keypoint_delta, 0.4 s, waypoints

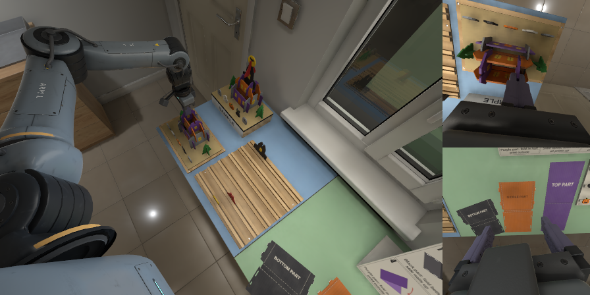R 415 587 -204, 0 100 0, 68 0 -74, 94. L -152 672 524, -1 100 0, -56 -1 83, 3. Base. Head 47 63. Camera 841, 0 89 46, 100 0 0

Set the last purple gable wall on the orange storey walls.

R500500500 L500512499502501494497500502 B500500500 E500500
